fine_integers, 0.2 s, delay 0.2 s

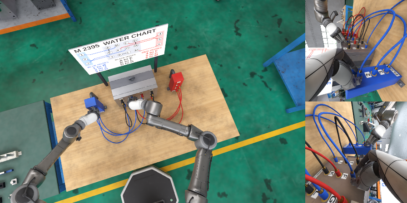R 793 -132 185, 73 2 -69, -2 100 1, 8, tips 16 36 133, 17 71 136, 7 48 68, -11 47 60. L 795 135 185, 73 -2 -68, 3 100 0, 8, tips 16 -34 133, 17 -69 136, 7 -49 69, -11 -47 60. Base. Camera 459 -161 1350, 23 -8 -97, -30 -95 1
79260,-13222,18528,-232,23261,176,765,1620,3567,13311,1685,7068,13566,733,4836,6779,-1134,4700,6025,79514,13455,18537,285,23155,-155,828,1597,-3418,13293,1651,-6860,13591,740,-4873,6863,-1091,-4701,5984,0,0,0

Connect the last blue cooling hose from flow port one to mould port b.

72456,-13689,23897,-237,23194,168,1386,1536,2973,13449,1602,7160,13560,634,4860,7676,-1103,4392,7054,72649,13915,23905,299,23151,-160,1389,1471,-2969,13412,1608,-7232,13538,645,-4734,7882,-1086,-4417,6951,-2,1,3
